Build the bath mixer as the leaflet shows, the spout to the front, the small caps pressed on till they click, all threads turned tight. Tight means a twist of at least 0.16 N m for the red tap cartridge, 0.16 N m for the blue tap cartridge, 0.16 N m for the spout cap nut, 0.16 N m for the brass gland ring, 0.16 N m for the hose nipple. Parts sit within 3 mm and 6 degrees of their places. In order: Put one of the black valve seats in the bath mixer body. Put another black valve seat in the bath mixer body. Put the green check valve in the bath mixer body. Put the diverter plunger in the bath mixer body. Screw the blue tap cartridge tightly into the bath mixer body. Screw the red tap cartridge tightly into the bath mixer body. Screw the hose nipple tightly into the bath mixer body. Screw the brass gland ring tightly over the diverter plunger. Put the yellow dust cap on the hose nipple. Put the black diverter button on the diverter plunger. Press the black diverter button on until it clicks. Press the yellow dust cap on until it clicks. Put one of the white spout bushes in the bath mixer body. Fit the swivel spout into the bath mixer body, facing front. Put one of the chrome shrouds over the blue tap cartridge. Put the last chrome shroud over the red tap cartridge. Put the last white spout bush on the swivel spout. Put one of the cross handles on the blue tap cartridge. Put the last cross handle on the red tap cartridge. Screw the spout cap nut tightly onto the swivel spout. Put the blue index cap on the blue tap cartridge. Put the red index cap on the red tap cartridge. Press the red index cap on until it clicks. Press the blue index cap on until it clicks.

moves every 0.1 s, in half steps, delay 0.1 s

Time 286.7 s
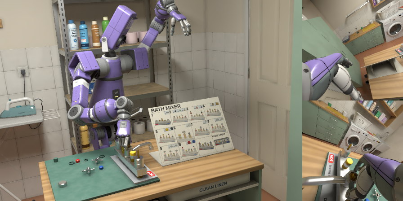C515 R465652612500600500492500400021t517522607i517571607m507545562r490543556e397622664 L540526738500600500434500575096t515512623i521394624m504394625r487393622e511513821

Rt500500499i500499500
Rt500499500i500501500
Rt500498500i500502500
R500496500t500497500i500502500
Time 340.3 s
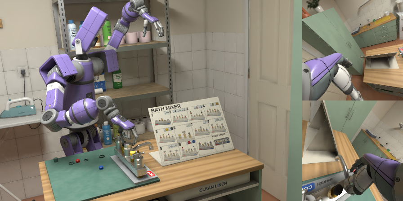C515 R464645617500600500591499459044t515519624i523576625m506580626r490540566e372618635 L500526753500600500415500553096t515512623i521394624m504394625r487393622e447513823

R470502455t500498500m499493499
R473502453i500496500m499491499
R512502455i499491500m500494499
R552498463i499489500m500499500
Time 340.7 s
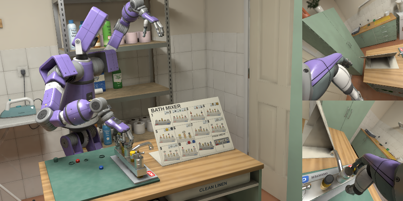C515 R460645608500600500591500459044t515518624i524580626m506575625r490540566e366616633 L500526752500600500415500553096t515512623i521394624m504394625r487393622e447513823

R550498502i499497500m500502500
R525500536i500501500
R514502550
R517500551t507502500
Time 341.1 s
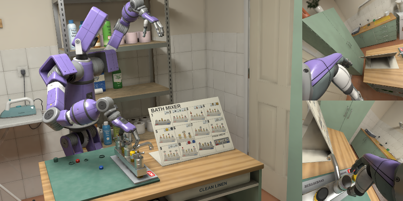C515 R468645609500600499591500459046t508514624i524575626m506576625r490540566e375616633 L500526752500600500415500553096t515512623i521394624m504394625r487393622e447513823

R494500544t510507500
R462500530t508510500
R456502497t502504500
R467500466t499500500
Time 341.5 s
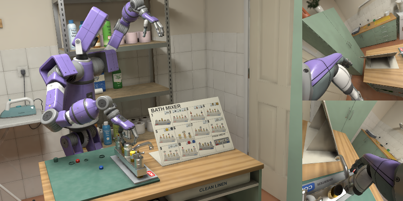C515 R465645617500600499591499460044t517519624i524576626m506580626r490540566e372618635 L501526753500600500415500553096t515512623i521394624m504394625r487393622e447513823

R470502455t498499500m500493499
R474502455m500492498
R513502457t499499500i498491499m500496499
R553500465i498490499m500499500
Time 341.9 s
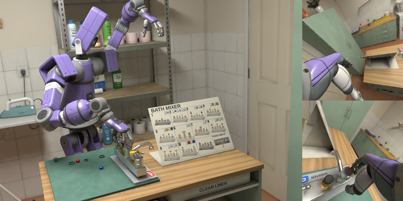C515 R460645608500600500591500459044t516519624i524579626m506575625r490540566e366616633 L500526752500600500415500553096t515512623i521394624m504394625r487393622e447513823

R550498502i499497500m500501501
R522500536i500501500
R514500550500500500500
R517500551t507502501
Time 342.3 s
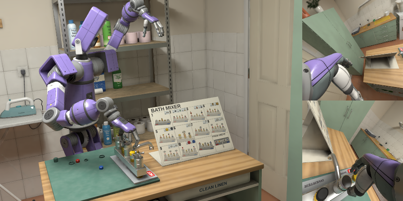C515 R467645609500600499591500459045t508515624i523575625m506575625r490540566e375616633 L500526752500600500415500553096t515512623i521394624m504394625r487393622e447513823

R495500545t510507501
R465502531t509510500
R456502497t503504500
R468500468t499500500
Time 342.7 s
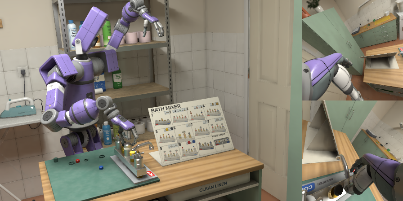C515 R464645617500600500591500460043t517519625i524576625m507578626r490540566e372618635 L501526753500600500415500553096t515512623i521394624m504394625r487393622e447513823

R469500453
R473500453t498499500i499497500m499492498
R512500455i498491500
R553500465i498490500m500499500
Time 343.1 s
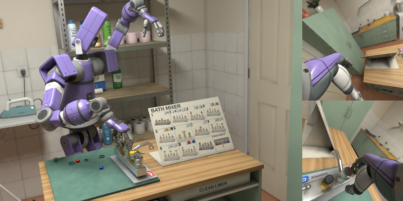C515 R460645608500600500591500459044t516518625i524579626m506575625r490540566e366616633 L500526752500600500415500553096t515512623i521394624m504394625r487393622e447513823

R550500502i499497500
R522500536i500501500
R514500550m500501500
R520500551t507502500
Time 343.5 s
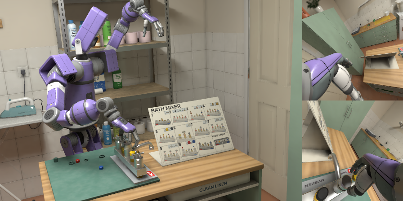C515 R467645609499600500591501459045t507515624i523575626m506575625r490540566e375616633 L500526752500600500415500553096t515512623i521394624m504394625r487393622e447513823

R496500547t511505500e486506504
R463500532t510510500
R457502498t503504500
R468502468t499501500
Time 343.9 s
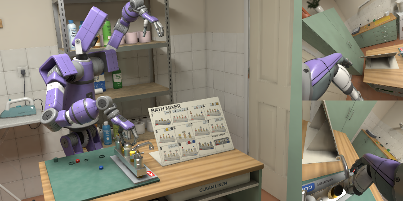C515 R464645617500600500591500460044t517519624i524576626m507578626r490540566e371617634 L501526753500600500415500553096t515512623i521394624m504394625r487393622e447513824

R471500452t498499500m499494499
R472500451t498499500m499492499
R512502455i498492499m499494499
R553502465i498490499m500499500
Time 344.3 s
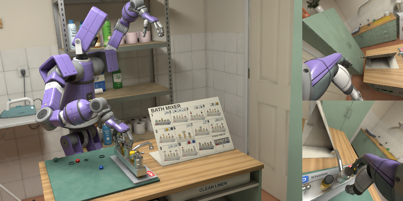C515 R460645608500600500591500459044t516518624i524579626m506575625r490540566e366615633 L500526752500600500415500553096t515512623i521394624m504394625r487393622e447513823

R550500502i500497500m500501500
R519498535i500501500
R495492541
R485486533t507501500
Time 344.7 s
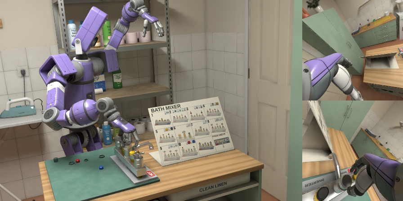C515 R467645609499600500591501459044t509516624i524575625m506575625r490540566e374615633 L500526752500600500415500553096t515512623i521394624m504394625r487393622e447513823

R490488518t507503500
hold
Rt500501500
R499500498t499500500
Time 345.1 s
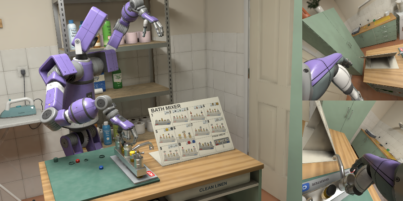C515 R465643612500600500591500459042t516518624i524576625m506575625r490540566e372616633 L500526753500600500415500553096t515512623i521394624m504394625r487393622e447513824

hold
hold
hold
hold
R508508490
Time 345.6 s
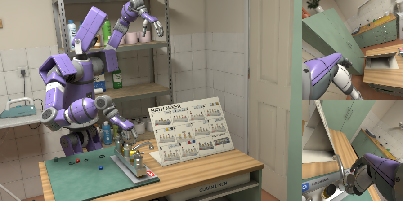C515 R465643612500600500591500459042t515518624i524576625m506575625r490540566e372616633 L500526753500600500415500553096t515512623i521394624m504394625r487393622e447513823

R517514485
R525510503
R525504525
R494504536t501509500
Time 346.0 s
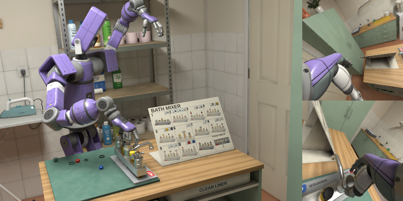C515 R468645611499600500591501459050t514511624i524576625m506575625r490540566e375616634 L500526753500600500415500553096t515512623i521394624m504394625r487393622e447513823

R461500529t503511500
R454498498t501504500
R468500468t501500500
R471502452t500498500
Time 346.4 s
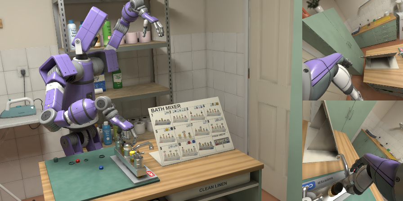C515 R463645616500600500592500460044t515520624i524576625m507582626r490540566e369617634 L500526753500600500415500553096t515512623i521394624m504394625r487393622e447513823

R472502451m499491498
R512500455i498491500
R554500466i498490500m500499500
R550500502i500497500m500501501
